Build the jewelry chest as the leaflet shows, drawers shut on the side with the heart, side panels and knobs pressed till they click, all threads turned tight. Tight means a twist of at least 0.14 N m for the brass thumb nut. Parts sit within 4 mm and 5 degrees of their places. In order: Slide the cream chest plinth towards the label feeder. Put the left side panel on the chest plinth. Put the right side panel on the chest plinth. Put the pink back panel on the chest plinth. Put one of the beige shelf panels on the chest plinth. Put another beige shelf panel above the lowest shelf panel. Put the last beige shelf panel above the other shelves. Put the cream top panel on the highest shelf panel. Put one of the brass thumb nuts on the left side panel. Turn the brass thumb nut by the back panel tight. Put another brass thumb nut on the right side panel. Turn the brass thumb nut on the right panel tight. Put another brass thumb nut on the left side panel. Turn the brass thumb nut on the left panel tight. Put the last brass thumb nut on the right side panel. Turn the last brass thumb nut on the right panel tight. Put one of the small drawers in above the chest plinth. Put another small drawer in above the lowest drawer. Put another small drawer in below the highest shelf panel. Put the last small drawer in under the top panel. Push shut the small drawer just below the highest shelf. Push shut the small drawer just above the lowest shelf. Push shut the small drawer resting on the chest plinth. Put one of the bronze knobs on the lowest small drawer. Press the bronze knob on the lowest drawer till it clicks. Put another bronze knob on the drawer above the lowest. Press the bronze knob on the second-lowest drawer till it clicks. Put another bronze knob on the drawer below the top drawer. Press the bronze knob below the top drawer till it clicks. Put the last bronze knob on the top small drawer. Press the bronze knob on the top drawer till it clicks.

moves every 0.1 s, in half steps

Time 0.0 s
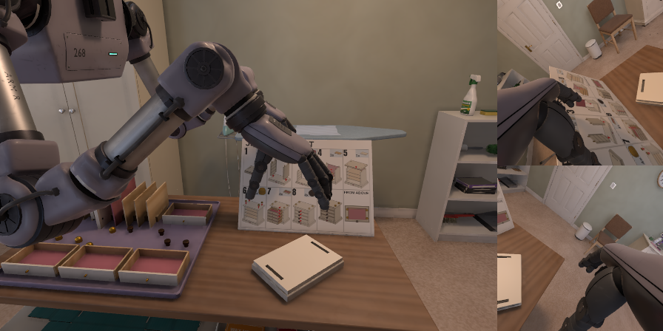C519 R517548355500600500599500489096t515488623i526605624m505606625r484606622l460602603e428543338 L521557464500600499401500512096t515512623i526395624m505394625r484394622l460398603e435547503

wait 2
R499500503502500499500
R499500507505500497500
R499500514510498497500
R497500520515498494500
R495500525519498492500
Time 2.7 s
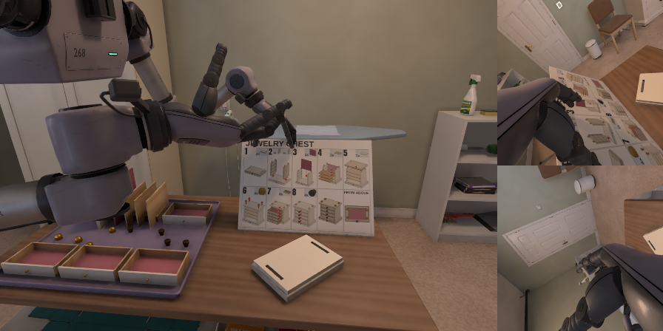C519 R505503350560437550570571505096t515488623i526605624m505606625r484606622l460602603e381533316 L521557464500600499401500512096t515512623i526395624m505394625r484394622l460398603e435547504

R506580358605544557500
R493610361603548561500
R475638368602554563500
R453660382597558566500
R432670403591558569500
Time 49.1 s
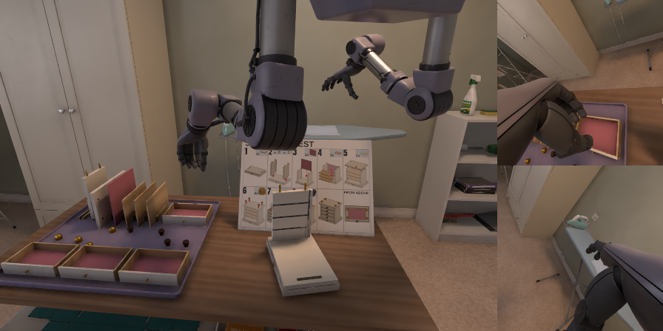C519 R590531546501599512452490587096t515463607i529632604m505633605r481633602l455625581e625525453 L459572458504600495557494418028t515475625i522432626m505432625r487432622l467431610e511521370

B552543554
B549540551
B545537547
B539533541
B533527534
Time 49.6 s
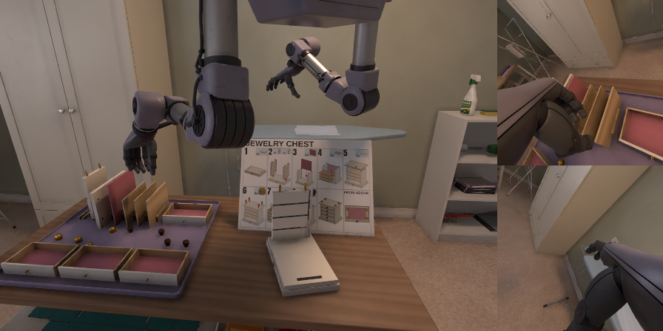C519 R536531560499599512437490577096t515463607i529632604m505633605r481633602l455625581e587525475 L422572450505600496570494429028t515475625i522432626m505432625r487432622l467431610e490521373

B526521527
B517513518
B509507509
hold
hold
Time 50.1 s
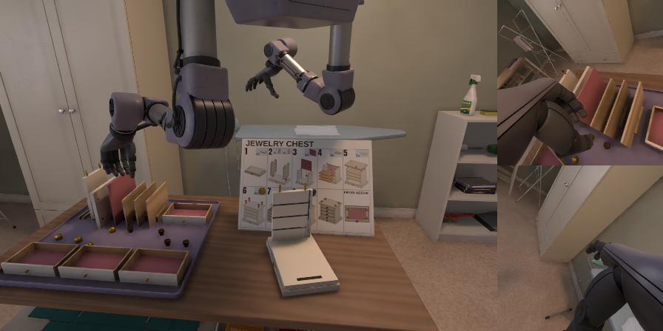C519 R518531563499599512433490573096t515463607i529632604m505633605r481633602l455625581e574525481 L411572446505600496574493433028t515475625i522432626m505432625r487432622l467431610e483521373

hold
L498500501
hold
hold
L474500514500490500500
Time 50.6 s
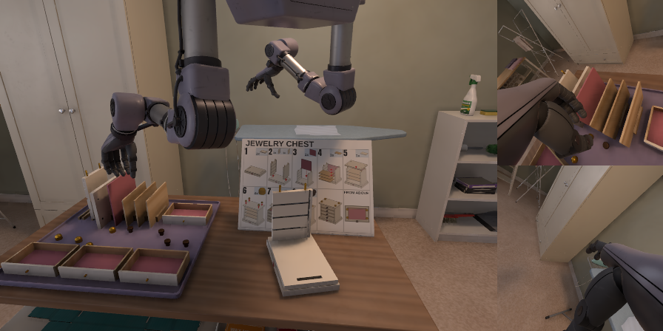C519 R518531562498599512433490573096t515463607i529632604m505633605r481633602l455625581e574525481 L411572446505600496575493434028t515475625i522432626m505432625r487432622l467431610e483521373

L447500528499482503500
L427494542499478503500
L420492545499474503500
L416490547500474504500
L420488550500474504500
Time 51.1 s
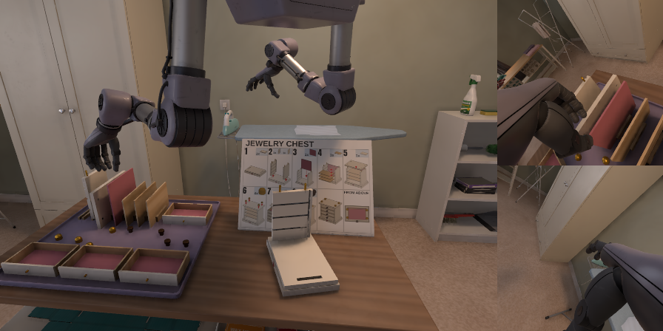C519 R518531563499599512433490573096t515463607i529632604m505633605r481633602l455625581e574525481 L391571457504600497587495452028t515475625i522432626m505432625r487432622l467431610e471524389

L419488552502474504500
L417488553503474505500
L421492552503476505500
L429500549503478505500
L451520535502482504500
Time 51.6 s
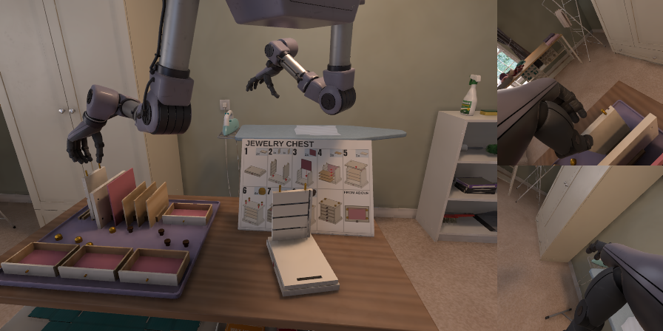C519 R518531563499599512433490573096t515463607i529632604m505633605r481633602l455625581e574525481 L371569471501600500596499472028t515475625i522432626m505432625r487432622l467431610e456522409

L477536517500486504500
L496530505
L500512500501498502500
hold
hold
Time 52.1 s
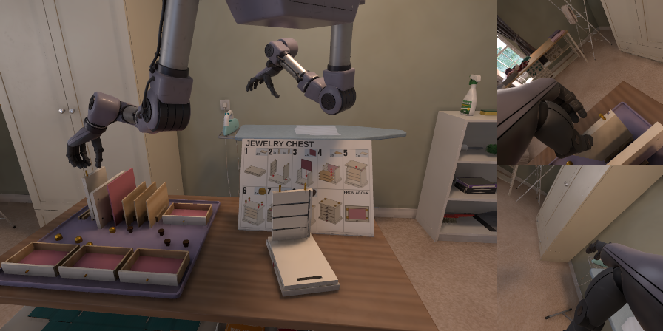C519 R518531562498599512433490573096t515463607i529632604m505633605r481633602l455625581e574525481 L369574472500600500597500476028t515475625i522432626m505432625r487432622l467431610e455522413

hold
hold
L501516502
L501532502
L503542501
L502544499
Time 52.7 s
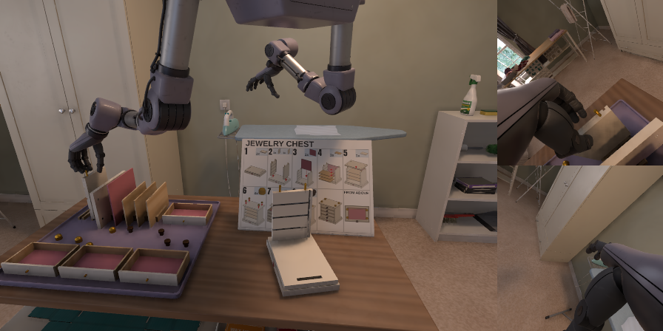C519 R518531563499599512433490573096t515463607i529632604m505633605r481633602l455625581e574525481 L369580472500600500597500476028t515475625i522432626m505432625r487432622l467431610e455521414

L500534500
L498522501
L498508501
hold
L500500500
hold
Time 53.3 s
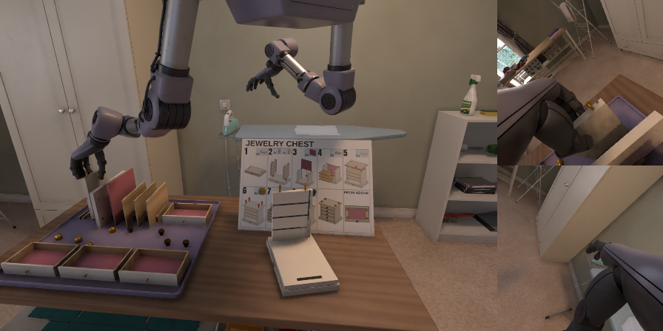C519 R518531563498599512433490573096t515463607i529632604m505633605r481633602l455625581e574525481 L369585472500600500597500476028t515475625i522432626m505432625r487432622l467431610e455521415

Lt500497500i500503500m500501501r500502500l500502500
Lt500493500i499506500m500504501r500505500l501505500
Li499507500m500505500l501505500
Lt500495500i499507500m500506500r500505500l501506500
Lt500495500i499507500m500506500r500505500l501506500
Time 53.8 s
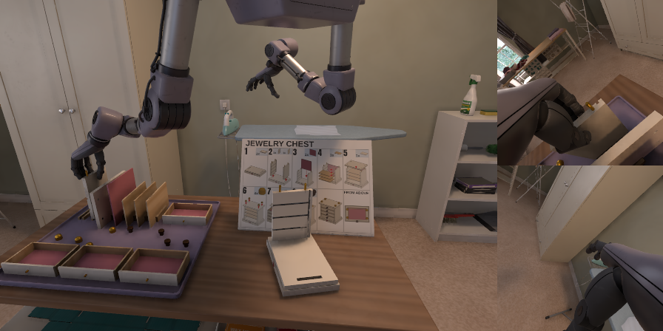C519 R518531563498599512433490573096t515463607i529632604m505633605r481633602l455625581e574525481 L369585472500600500597500476014t515468625i522440626m505438626r488438622l469438610e455521415

Lt500495500i499507500m500506500r500505500l501506500
Lt500500499i500504499m500506499r500505500l501506500
Li500502499m500506500r500505500l501506500
Lm500506500r500505500l501505500
Lt500499500m500505500r500506500
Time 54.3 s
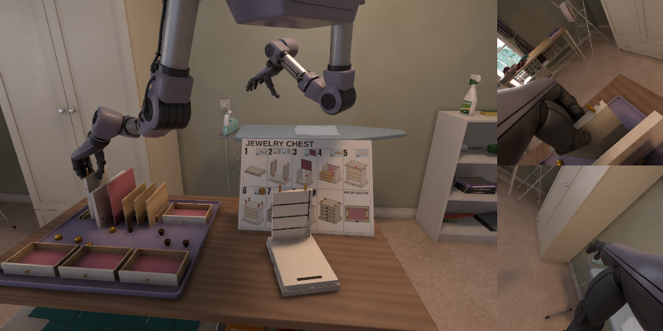C519 R518531563498599512433490573096t515463607i529632604m505633605r481633602l455625581e574525481 L369585472500600500597500476010t515470624i521443626m505446626r489446622l471447610e455521415

Lt501487497i499508497m500502498r501506500l501503499
Lt503474491i499514495m500504496
L502496499t504466485i499517492m500507495r500505498
L500472500t504468486r500506497
L500444500500502500500i498519492m500509496r501507497l500501500
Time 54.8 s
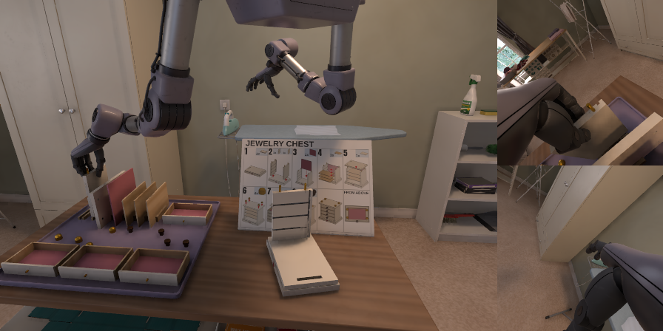C519 R518531562499599512433490573096t515463607i529632604m505633605r481633602l455625581e574525481 L369581472500600500597500476006t515466624i521444625m505446625r489449622l471449609e455521415

L502418499501512502500
L507404496503522501500
L513396491504528500500
L520396487504532500500
L534404479503532501500
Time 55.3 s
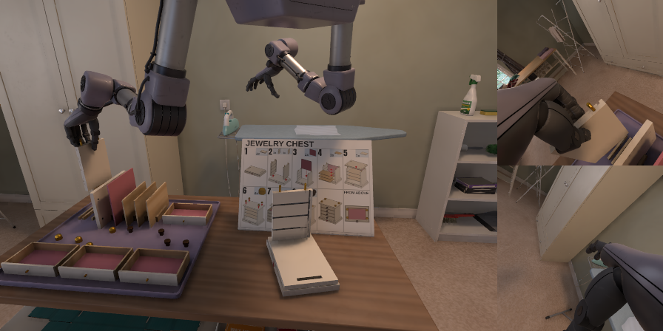C519 R518531562498599512433490573096t515463607i529632604m505633605r481633602l455625581e574525481 L373556470499600504590503456006t515467624i521445626m505447625r489449622l471450609e454522404

L549418469502532499500
L566434458502532499500
L577454449502532499500
L586478445502532499500
L589498441502534499500
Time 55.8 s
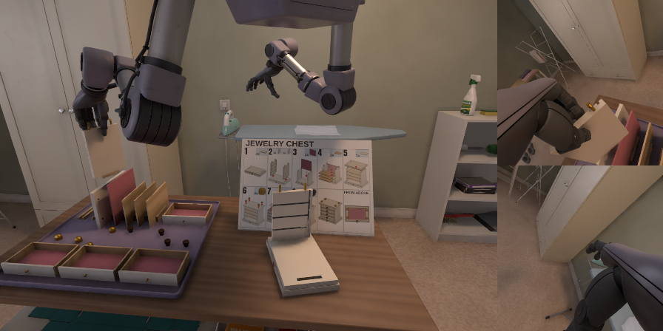C519 R518531563498599512433490573096t515463607i529632604m505633605r481633602l455625581e574525481 L392543458499600505573504432006t515467624i521445626m505447625r489449622l471450609e457520381

L587514442502532499500
L584524441500532500500
L584534441500532500500
L582538442500532500500
L581544443500532500500
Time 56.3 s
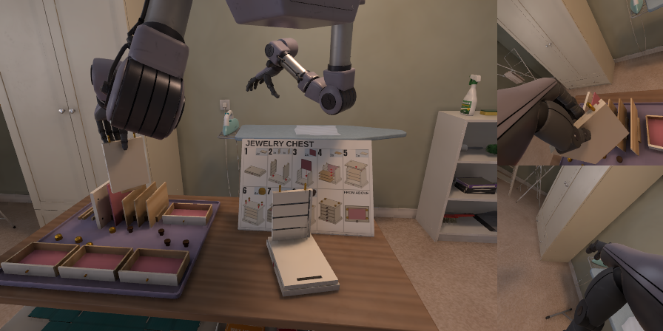C519 R518531562498599512433490573096t515463607i529632604m505633605r481633602l455625581e574525481 L414551443499600505551505414006t515467624i521445626m505447625r489449622l471450609e466508351

L577546445498532501500
L576550443497532499500
L574552444497532499500
L570552444496532500500
L572554443496532500500
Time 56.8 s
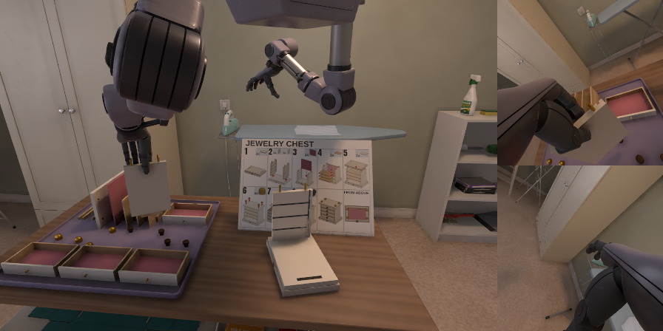C519 R518531563498599512433490573096t515463607i529632604m505633605r481633602l455625581e574525481 L433564428499600502524502403006t515467624i521445626m505447625r489449622l471450609e477497337

L567552443495532498500
L560548447495532498500
L535528468497520499500
Lt502469486m500507496
L500500500
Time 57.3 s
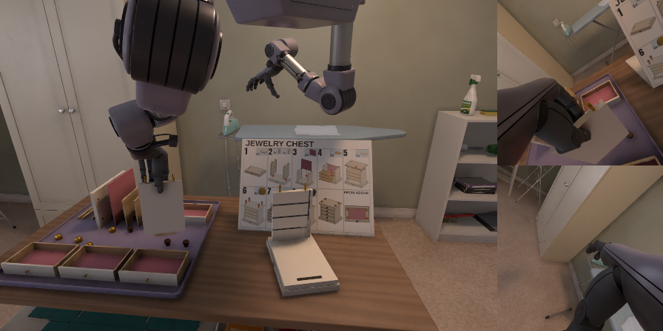C519 R518531563498599512433490573096t515463607i529632604m505633605r481633602l455625581e574525481 L444572419499600500506500400006t515467624i521445626m505446625r489449622l471450609e483491332

hold
B499499500
B495497500
B488494499
Lr501507496 B479489498
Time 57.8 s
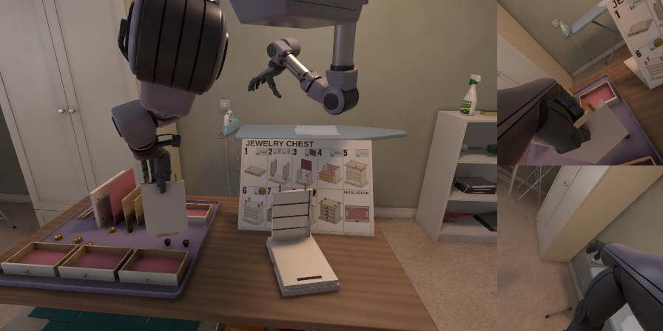C519 R520531562498599512433490573096t515463607i529632604m505633605r481633602l455625581e576525480 L446572419500600500506500400006t515467624i521445626m505446625r489449622l471450609e485491332

B470484498
B463479497
B456476497
B451473496
B445470496
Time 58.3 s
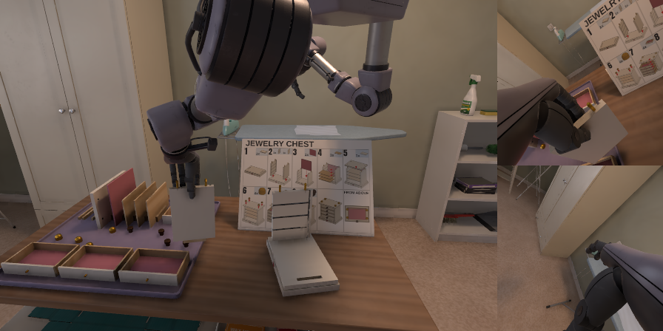C519 R546531551499599512434490574096t515463607i529632604m505633605r481633602l455625581e598525471 L469572409500600500505500400006t515467624i521445626m505446625r489449622l471450609e504491323

B441468495
B439467496
B437466495
B438466495
B439467495
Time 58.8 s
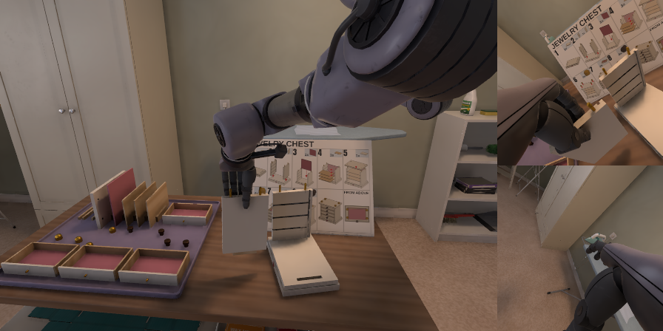C519 R579531538499599512435490575096t515463607i529632604m505633605r481633602l455625581e632525455 L500572397500600500503500400006t515467624i521445626m505446625r489449622l471450609e537491309

B443469496
B447471496
B450473497
B456476497
B465481497
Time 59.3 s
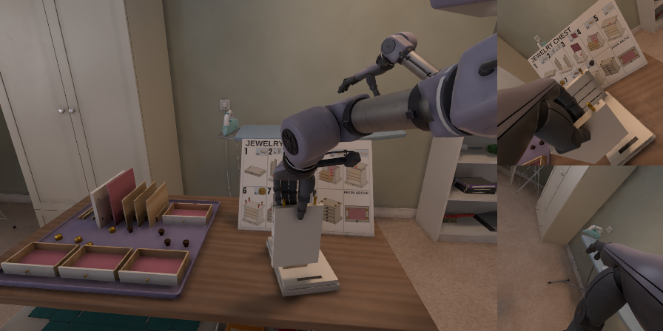C519 R612531523499599512436490576096t515463607i529632604m505633605r481633602l455625581e662525441 L531572384500600500502500400006t515467624i521445626m505446625r489449622l471450609e564491296

B473485498
B480489499
B489494499
hold
hold
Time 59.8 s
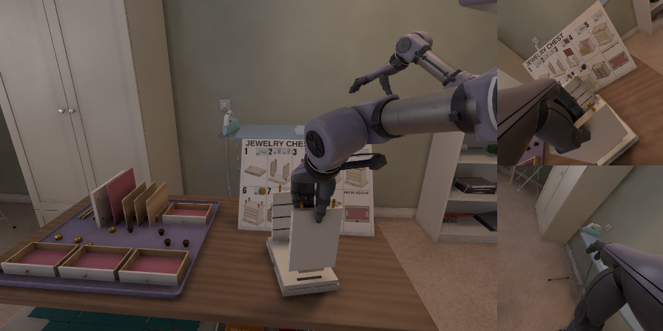C519 R619531520499599512436490576096t515463607i529632604m505633605r481633602l455625581e671525436 L538572381500600500501500400006t515467624i521445626m505446625r489449622l471450609e573491292

hold
hold
hold
hold
L497514499
L495526498
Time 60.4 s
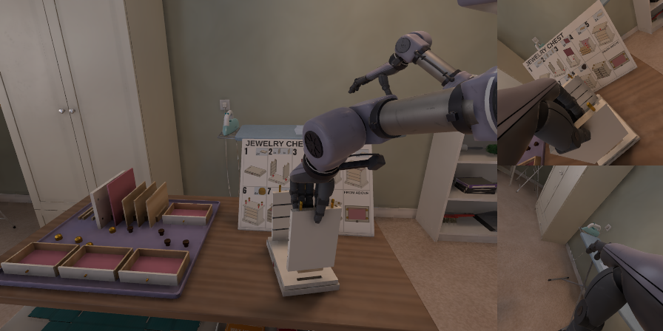C519 R619531520499599512436490576096t515463607i529632604m505633605r481633602l455625581e671525436 L538573381500600500501500400006t515467624i521445626m505446625r489449622l471450609e573492293

L496520500
Lt502469487i498520491r500506497
hold
hold
L499508503503504496500
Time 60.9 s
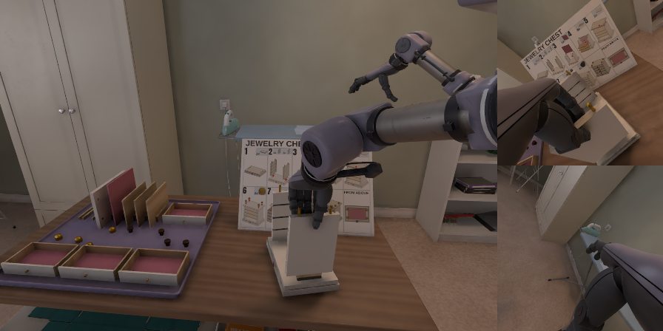C519 R619531520499599512436490576096t515463607i529632604m505633605r481633602l455625581e671525436 L537576381500600500501500400006t514467624i521445626m505446625r489449622l471450609e573493294

L498516505505508493500
L498514505503506494500
L499512503
L500512500
L499512498
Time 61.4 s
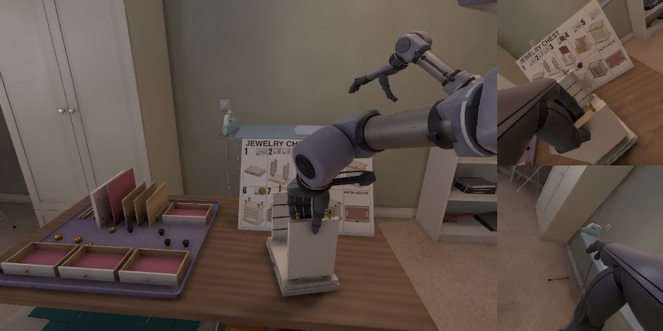C519 R619531520499599512436490576096t515463607i529632604m505633605r481633602l455625581e671525436 L537580382504600502498502400006t514467624i521445626m505446625r489449622l471450609e570495295

hold
L500502500
hold
hold
L501504502
L501510502498498501500
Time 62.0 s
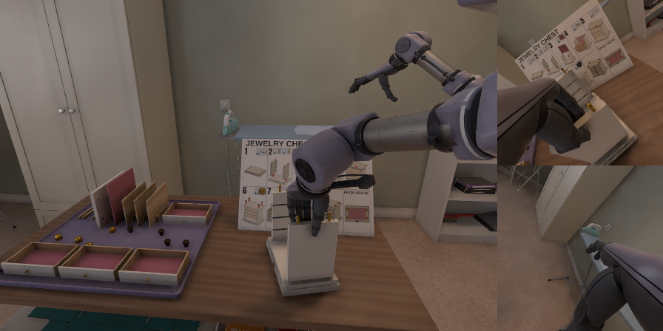C519 R619531520499599512436490576096t515463607i529632604m505633605r481633602l455625581e671525436 L537581382504600502498502400006t514467624i521445626m505446625r489449622l471450609e571496296

L503516501
L503520496
L504522495499500498500t504468486i499518492m500508496r500504498
L504524495
hold
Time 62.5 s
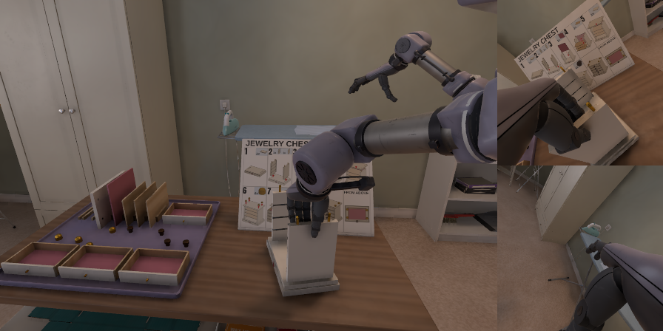C519 R619531520499599512436490576096t515463607i529632604m505633605r481633602l455625581e671525436 L537582382503600502498502400006t515467624i521445626m505447624r489449621l471450609e573497297

hold
hold
L503512496
L501504497
L501498497
L501494497
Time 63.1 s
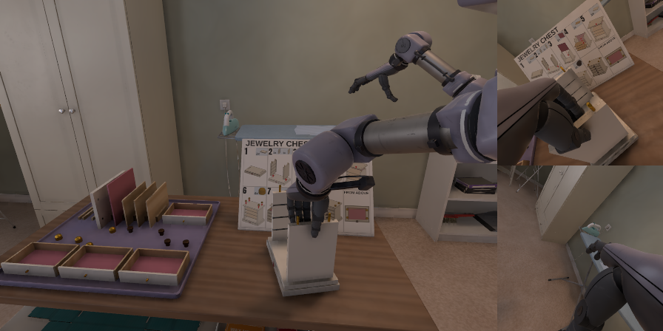C519 R619531520499599512436490576096t515463607i529632604m505633605r481633602l455625581e671525436 L537582382503600501499501400006t515467624i521445626m505447625r489449622l471450609e572497297

L499494498
hold
L500494500
hold
hold
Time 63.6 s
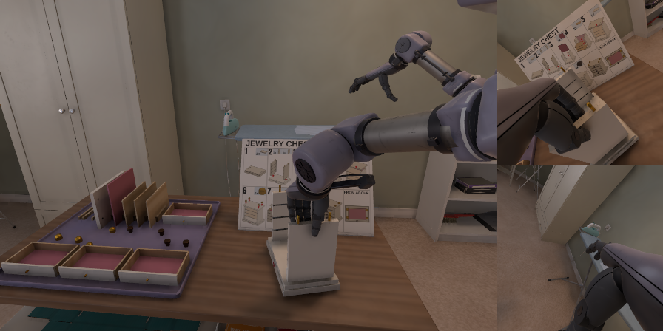C519 R619531520499599512436490576096t515463607i529632604m505633605r481633602l455625581e671525436 L537581382504600502499502400006t515467624i521445626m505447625r489449622l471450609e571496296

L499500498t503477492i499513495m500506497r500503498
L499502498t501493498i500504498m500502499r500501500
Lt500501500i500499500m500499500r500499500
L498496501l500499500
L500478500i500499500m500499500r500499500l500498500
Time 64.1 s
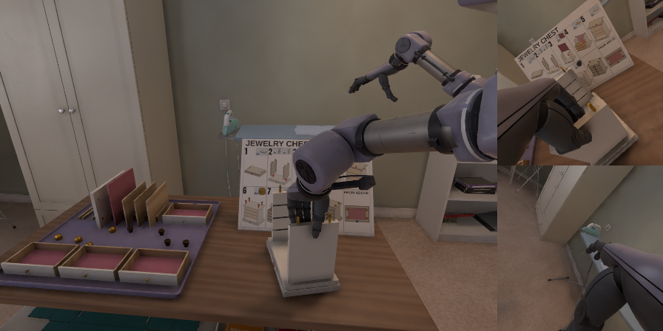C519 R619531520499599512436490576096t515463607i529632604m505633605r481633602l455625581e671525436 L537581382504600501499502400010t515470625i521443626m505445625r489448622l471450609e571496296

L500458500t500500499i500499500m500499500r500498500
L498440501496504502500t500502499i500497500m500496500r500496500l499496500
L496434500493510504500t500505500i501492500m500492500r499493500l498491500
L487442498487518505500t500506500i501491499m500490500r499488500l497487500
L477458494483526507500t500503500r499490500
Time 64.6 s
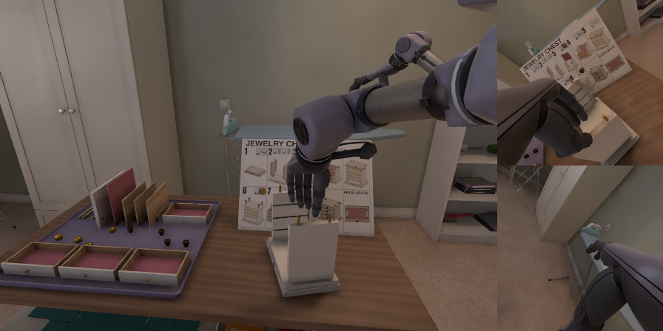C519 R619531520499599512436490576096t515463607i529632604m505633605r481633602l455625581e671525436 L536567381501600496491496400022t515474624i522436626m505438625r488440622l469440609e561487290

L464476492481532508500t500499500l498493500
L456488490480534506500
L450498488482534505500r500499500
L449502486484536504500
L450506484487536500500
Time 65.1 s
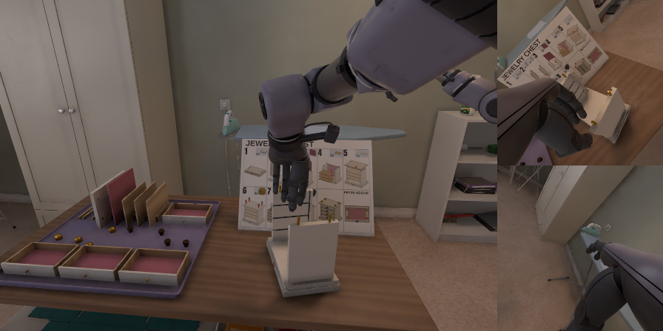C519 R619531520499599512436490576096t515463607i529632604m505633605r481633602l455625581e671525436 L524564378492598481463480409024t515473624i522433625m505434625r487433622l468433609e537480294

L446510484487536498500
L444514485489536497500
L444516485491536496500
L445516482493536495500
L442518481496538493500
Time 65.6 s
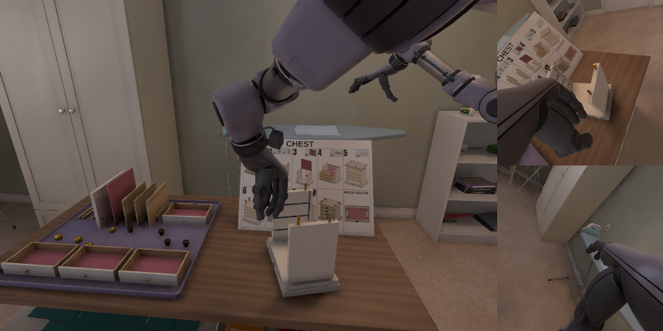C519 R619531520499599512436490576096t515463607i529632604m505633605r481633602l455625581e671525436 L509567373487596476435474429024t515473624i522433625m505434625r487433622l468433609e526481302

L442520481501538488500
L442520481502536487500
L442520481507536487500
L445520482509534488500
L445520482513532486500
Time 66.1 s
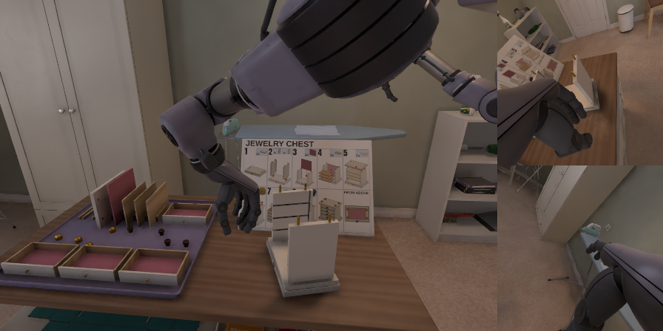C519 R619531520499599512436490576096t515463607i529632604m505633605r481633602l455625581e671525436 L494573368491598484412485454024t515473624i522433625m505434625r487433622l468433609e523490312

L447522481516532487500
L449520482518530488500
L457518482520526487500
L475510491511516492500
hold
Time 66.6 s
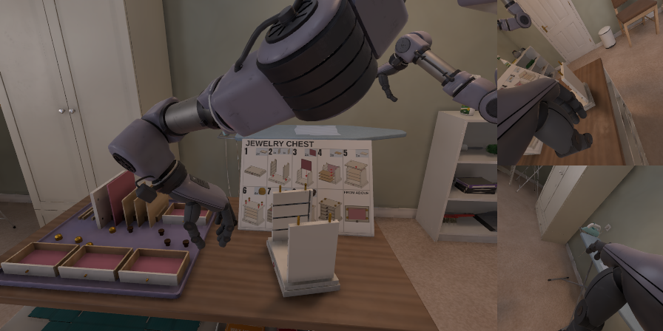C519 R619531520499599512436490576096t515463607i529632604m505633605r481633602l455625581e671525436 L483577365502600501403502475024t515473624i522433625m505434625r487433622l468433609e519497324

L500502500
hold
B501501499
B505506494
B513516484
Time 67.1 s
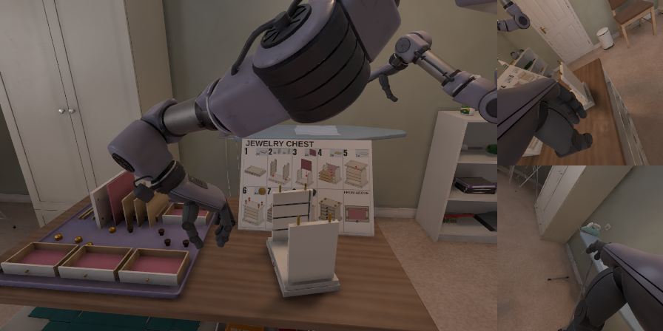C519 R619531520499599512437490577096t515463607i529632604m505633605r481633602l455625581e670525436 L482578366501600500403501476024t515473624i522433625m505434625r487433622l468433609e518497325

B522527472
B530536462
B536542454
L498500501502500499500 B540546450
B541547448
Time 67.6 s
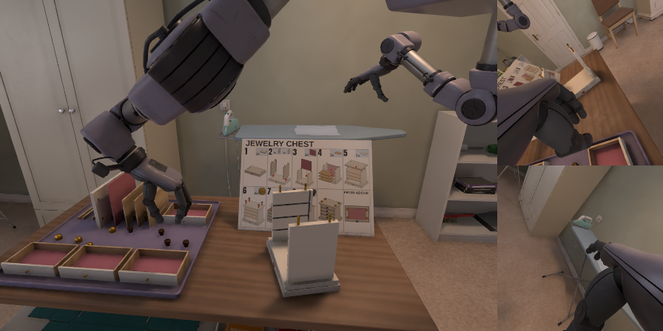C519 R613531523501599512450490586096t515463607i529632604m505633605r481633602l455625581e653525432 L453578392502600500400502492024t515473624i522433625m505434625r487433622l468433609e486497343

B540546450
B535541455
B529534464
B520524474
B511513486
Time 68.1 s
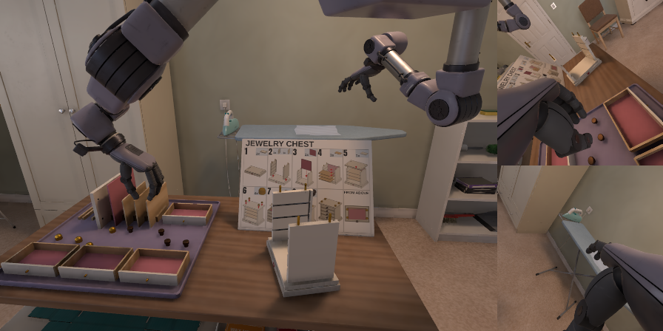C519 R607531526502599512462490592096t515463607i529632604m505633605r481633602l455625581e633525430 L431577418502600500400502505024t515473624i522433625m505434625r487433622l468433609e455497367

L505502497 B504507492
B505512489
B510524479
B516538467
B521549458
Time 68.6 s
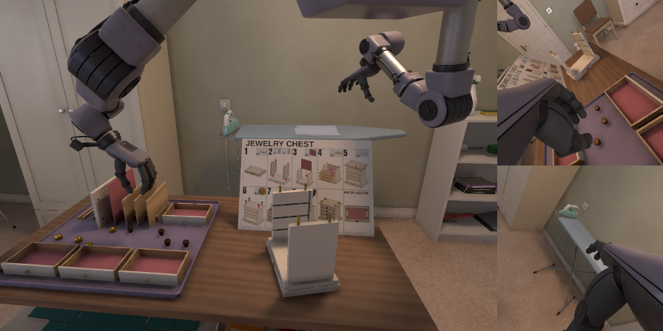C519 R605531524503599511469490594096t515463607i529632604m505633605r481633602l455625581e624525427 L421578430502600500401502513024t515473624i522433625m505434625r487433622l468433609e443497376

B524555452
B526558449
B525556450
B523551454
B520543461
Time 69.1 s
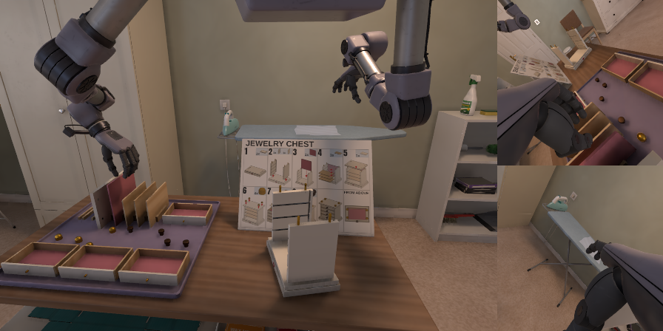C519 R595531521505599511486490599096t515463607i529632604m505633605r481633602l455625581e598525422 L398578460502600500405502530024t515473624i522433625m505434625r487433622l468433609e410497404

B515533471
B508520483
hold
hold
hold
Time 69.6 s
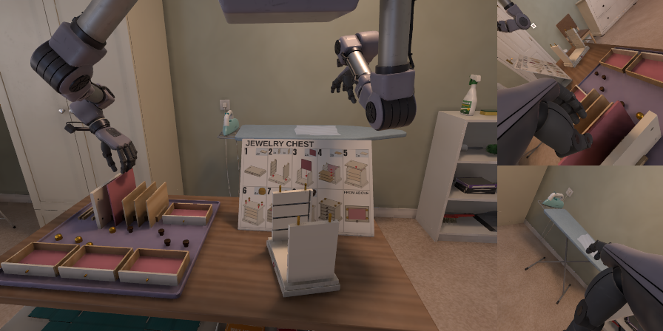C519 R593531520506599510490490599096t515463607i529632604m505633605r481633602l455625581e588525422 L393578468502600500406502534024t515473624i522433625m505434625r487433622l468433609e400497414

hold
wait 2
Li500499500r500501500
Lt500498500i500502500m500502500r500502500l500501500
Lt500495499i500501500m500501500
Lt500501500i500499500l500499500
